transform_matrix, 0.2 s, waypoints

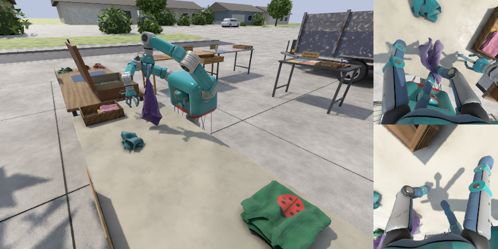R 488 -138 88, 1 25 -97, -100 2 -1, 34, tips 0 -24 123, 92 0 112, 0 23 123, -97 0 108. L 445 101 368, 16 0 -99, 92 -36 15, 0, tips 0 7 124, 76 0 122, 0 -6 127, -75 0 122. Base. Camera 892 1174 640, -50 -72 -49, -82 58 -1
right matrix: -0.017 -1.000 0.010 0.488 -0.968 0.019 0.250 -0.138 -0.250 -0.005 -0.968 0.088; gripper: 0.034; thumb: 0.000 -0.024 0.123; index: 0.092 0.000 0.112; middle: 0.000 0.023 0.123; ring: -0.097 0.000 0.108
left matrix: 0.350 0.922 0.163 0.445 0.935 -0.355 0.000 0.101 0.058 0.153 -0.987 0.368; gripper: 0.000; thumb: 0.000 0.007 0.124; index: 0.076 0.000 0.122; middle: 0.000 -0.006 0.127; ring: -0.075 0.000 0.122
base: 0.000 0.000 0.000

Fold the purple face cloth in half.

right matrix: -0.007 -1.000 0.013 0.486 -0.957 0.010 0.289 -0.137 -0.289 -0.010 -0.957 0.093; thumb: 0.000 -0.023 0.123; index: 0.096 0.000 0.108; middle: 0.000 0.024 0.123
left matrix: 0.391 0.906 0.162 0.444 0.919 -0.395 -0.007 0.101 0.058 0.152 -0.987 0.370; thumb: 0.000 -0.012 0.112; middle: 0.000 0.025 0.106; ring: -0.076 0.000 0.121
